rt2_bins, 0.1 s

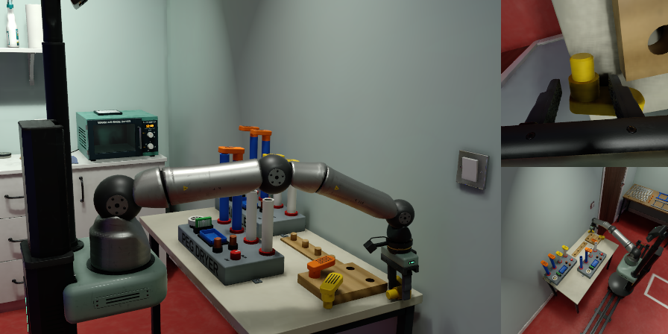R 744 -238 26, 9 -2 -100, 17 99 0, 54. Base. Camera -239 -1198 662, 46 86 -22, 89 -47 2

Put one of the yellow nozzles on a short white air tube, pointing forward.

0 128 128 127 128 128 128 129 128 128 128
